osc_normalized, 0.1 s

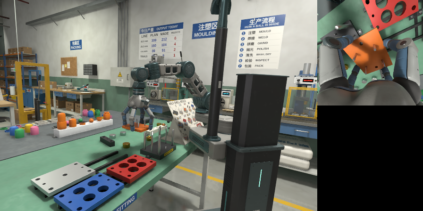R 65 525 970, 1 1 -100, 49 87 2, 119, tips 0 -71 158, 58 0 158, 0 68 158, -59 0 158. Base. Camera -813 650 1207, 96 -26 -15, -25 -97 5

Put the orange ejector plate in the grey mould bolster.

[0.039, -0.136, 0.024, 0.000, 0.000, 0.000, -0.31, 0.000, 0.000, 0.000, 0.000, 0.000, 0.000, 0.000, 0.000, 0.000, 0.000, 0.000, 0.000, 0.000, 0.000, 0.000]
